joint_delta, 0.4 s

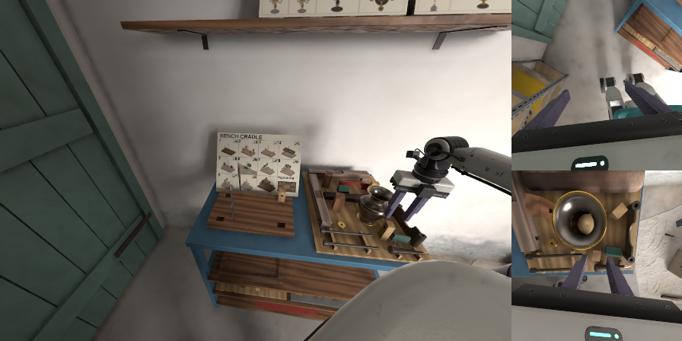R joints 101 115 -104 89 -95 86 26, 207 -673 137, 0 0 -100, -77 -64 0, 44. L joints 120 61 -87 129 -59 103 -107, 299 230 348, 0 0 -100, 0 -100 0, 128. Torso joints 358. Base. Head -33 35. Camera 144 -48 604, 69 -45 -58, -54 -84 0

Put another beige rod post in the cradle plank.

R488493444490508433459500 B500500500
